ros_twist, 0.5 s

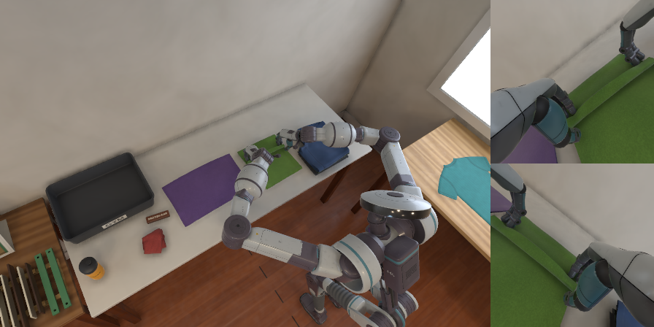R 850 -90 33, 4 0 -100, 99 14 4, 35, tips 21 30 153, 30 85 155, 6 86 154. L 852 146 35, 4 1 -100, -99 14 -4, 34, tips 21 -31 153, 30 -85 155, 6 -85 154. Base. Camera 116 837 1546, 41 -36 -84, -56 -83 8

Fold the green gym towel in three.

right_twist: {linear: {x: -0.039, y: 0.001, z: 0.001}, angular: {x: -0.01, y: 0.03, z: 0.00}}
right_gripper: {position: 0.035}
right_thumb: {thumb_x: 0.000, thumb_y: 0.000, thumb_z: 0.000}
right_index: {index_x: 0.000, index_y: 0.000, index_z: 0.000}
right_middle: {middle_x: 0.000, middle_y: 0.000, middle_z: 0.000}
left_twist: {linear: {x: -0.039, y: 0.001, z: 0.002}, angular: {x: -0.01, y: 0.04, z: 0.00}}
left_gripper: {position: 0.034}
left_thumb: {thumb_x: 0.000, thumb_y: 0.000, thumb_z: 0.000}
left_index: {index_x: 0.000, index_y: 0.000, index_z: 0.000}
left_middle: {middle_x: 0.000, middle_y: 0.000, middle_z: 0.000}
cmd_vel: {linear: {x: 0.000, y: 0.000}, angular: {z: 0.000}}
